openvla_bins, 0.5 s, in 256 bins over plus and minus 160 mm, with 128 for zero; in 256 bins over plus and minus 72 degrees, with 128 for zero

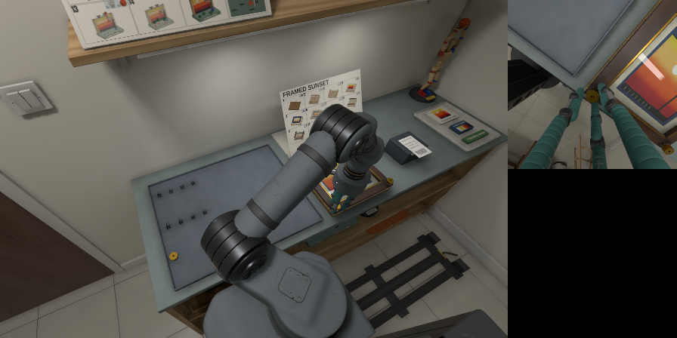R 301 134 882, 1 64 77, -31 -73 60, 35. Base. Head -26 50. Camera 821, 0 -64 -77

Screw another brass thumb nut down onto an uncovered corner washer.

128 128 128 128 61 48 69 128 128 128 128 128
